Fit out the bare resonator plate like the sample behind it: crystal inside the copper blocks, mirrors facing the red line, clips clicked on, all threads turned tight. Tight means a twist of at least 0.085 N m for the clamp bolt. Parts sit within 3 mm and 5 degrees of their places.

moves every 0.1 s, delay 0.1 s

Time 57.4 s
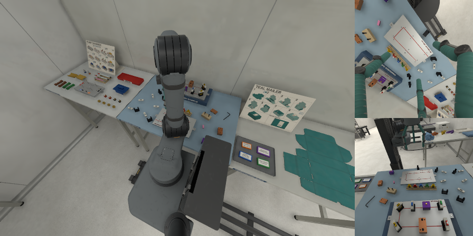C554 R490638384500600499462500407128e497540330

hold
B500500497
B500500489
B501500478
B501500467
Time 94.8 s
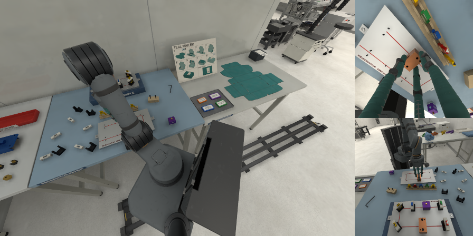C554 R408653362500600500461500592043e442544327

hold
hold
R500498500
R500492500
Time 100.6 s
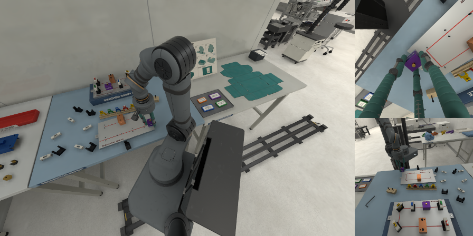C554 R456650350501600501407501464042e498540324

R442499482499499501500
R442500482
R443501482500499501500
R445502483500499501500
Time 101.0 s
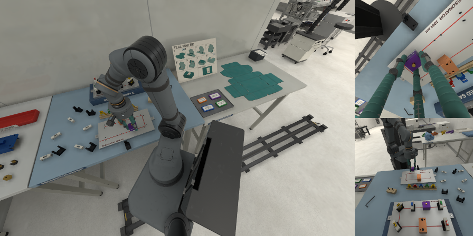C554 R430650342501600500407501462042e480541327

R455503486500499501500
R467504490
R480504495
R490503498
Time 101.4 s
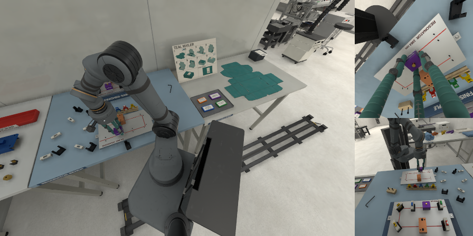C554 R413651336501600500408501461042e463544327

R496502500
R499500500
hold
hold
hold
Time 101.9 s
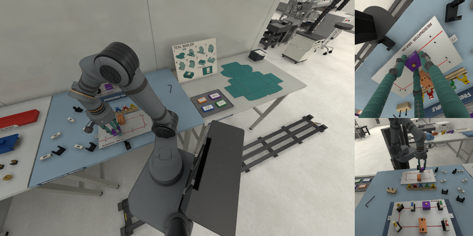C554 R411652335500600500408500461042e461545327

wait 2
R500500500
R500501500500499499500
R500502500
R500504500
R500504500501499499500
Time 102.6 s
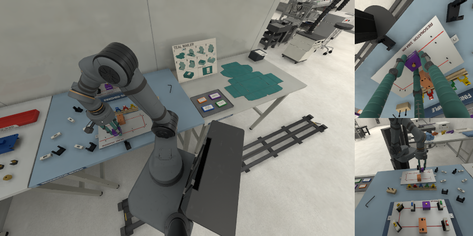C554 R411653335501600500408501460042e460545327

R500504500
R500504500500500500500
R500504500
R500503500
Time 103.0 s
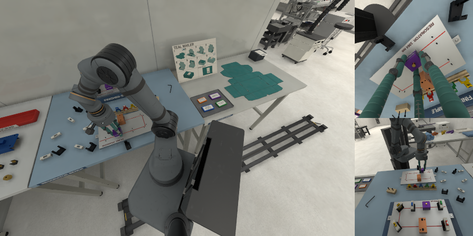C554 R411655335502600501409502460042e458546327

R501504500
R500503500
R500501500
hold
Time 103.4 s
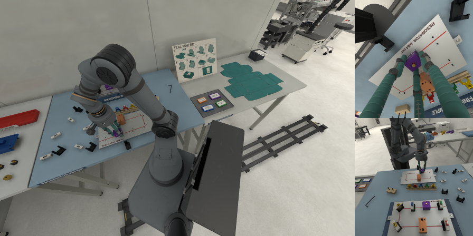C554 R411656335502600501409502460042e457546328

hold
R500500500
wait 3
R500500500500500500510
R500500500500500500509
hold
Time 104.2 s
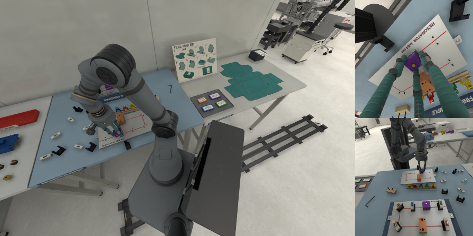C554 R411656335502600501409502460046e458546327

hold
R500498500
R500493500
R500486500
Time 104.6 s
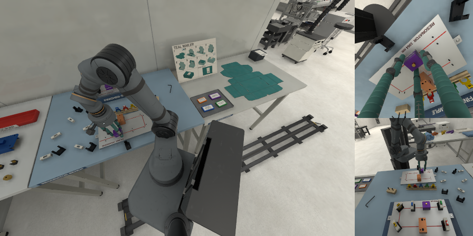C554 R411656335502600501408502460052e458546327

R501477500
R502473499500497500500
R504479496500489500500
R507488492500480499500
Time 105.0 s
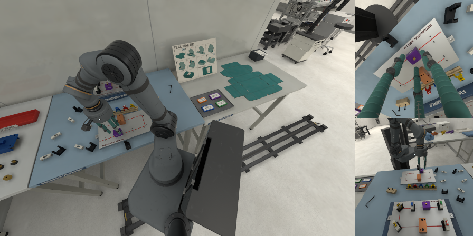C554 R411646335501600501410501456052e463544326

R510493488500469499500
R513496486500462500500
R515499485500458500500
R515502484500456500500
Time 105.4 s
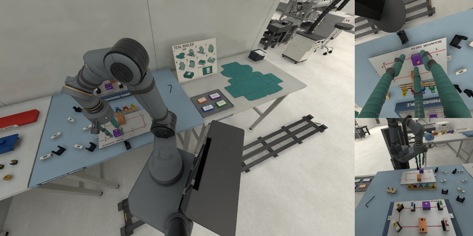C554 R416643330500600502442502418052e469542324

R515504484499456500500
R515505484499456499500
R515506485499457499500
R513507486500461499500
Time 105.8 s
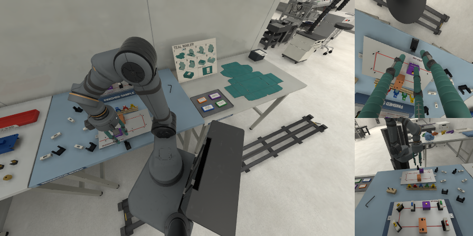C554 R423644323500600501507501400052e475540323

R511507489500469499500
R508507492499477499500
R504506495499487500500
R502504498500494500500
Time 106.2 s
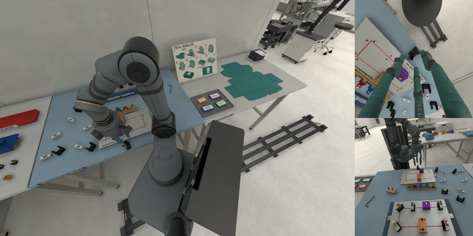C554 R427647318500600501549501413052e478540322

R501502499
hold
hold
hold
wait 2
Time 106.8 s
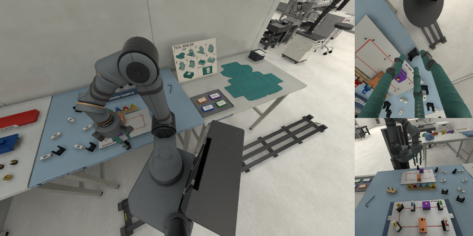C554 R428648318500600501551501414052e477540322

hold
R501508499499500500492
R501517498
R500526499
R500531499e477507498
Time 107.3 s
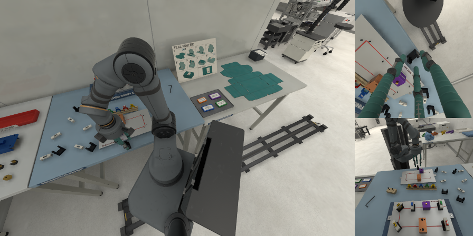C554 R428654317500600500551500414045e475540322

R500525500
R500514500
R500505500
hold
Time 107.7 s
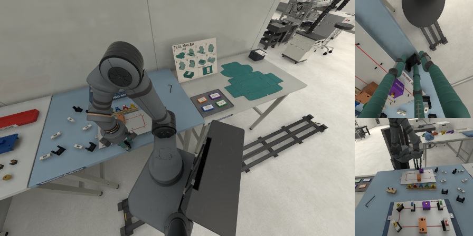C554 R428662317500600500551500414044e467542321

hold
R500500500500500500479
hold
hold
hold
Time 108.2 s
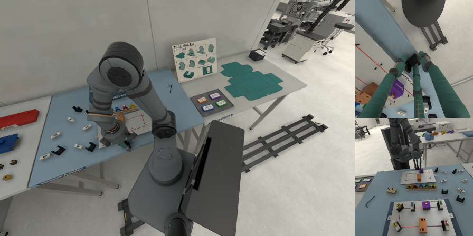C554 R428662317500600500551500414040e466542321

hold
hold
hold
hold
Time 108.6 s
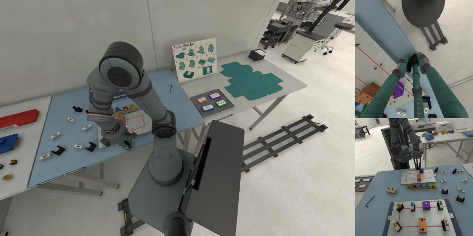C554 R428662317500600500551500414031e466542321

R500498500
R500493501
R501486503500499500500
R503477512500496500500
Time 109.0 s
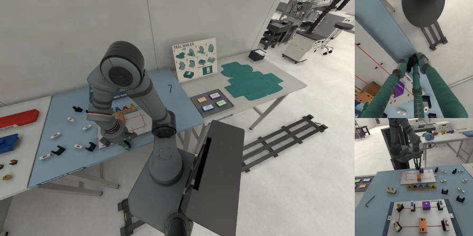C554 R428661317500600500551500414031e468542321

R505471524500492500500
R509475541500486500500
R512484555501482499500
R514493561502480499500
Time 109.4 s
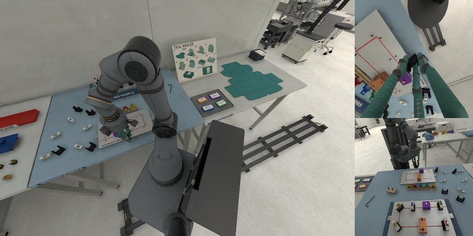C554 R430650328499600499562500422031e479540324

R514501562502479500500
R513506562502479500500
R513509560502481500500
R511511550502484500500
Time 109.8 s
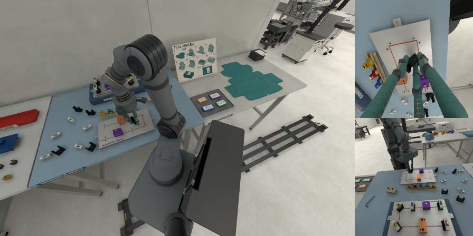C554 R436649355500600498583499445031e479542331

R508511538502487500500
R505509523502492500500e498508514
R502506512
R501503504501499500500
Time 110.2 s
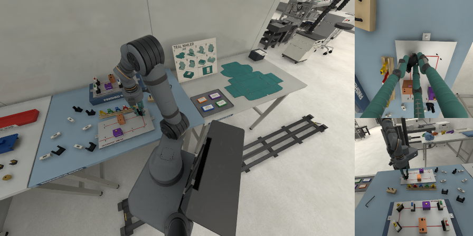C554 R439654372500600499592500462031e477545340

hold
hold
hold
hold
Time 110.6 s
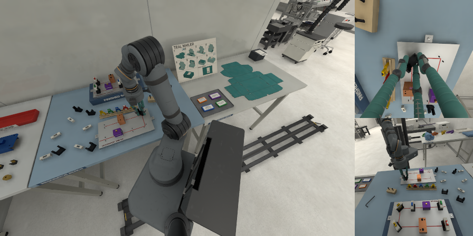C554 R440655373500600500593500463031e477546341

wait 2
R500501501
hold
R500502501
R500504501500499499500
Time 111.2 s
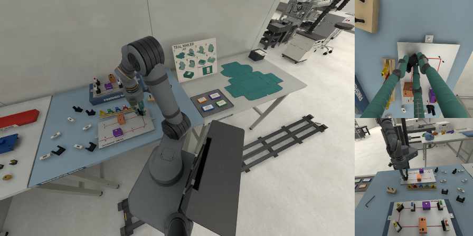C554 R440655373500600500593500463031e477546341

R500505501
R499504501500500500500
R500504500
R501504499
